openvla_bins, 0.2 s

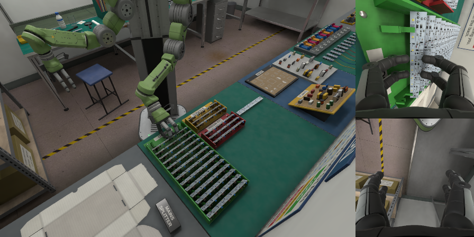R -616 -191 995, 4 67 74, 78 44 -44, 126, tips 18 -74 147, 18 74 147, -18 74 147, -18 -74 147. L -26 89 877, 50 86 9, 39 -13 -91, 22, tips 19 20 130, 18 -18 130, -18 -18 130, -18 19 130. Base. Camera 736, -4 -67 -74

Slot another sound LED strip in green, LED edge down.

128 128 128 128 128 128 255 128 128 128 128 128 128 128 128 128 128 128 128 125 116 122 129 128 128 55 128 129 128 128 127 128 128 127 128 128 128 128 128 128 128
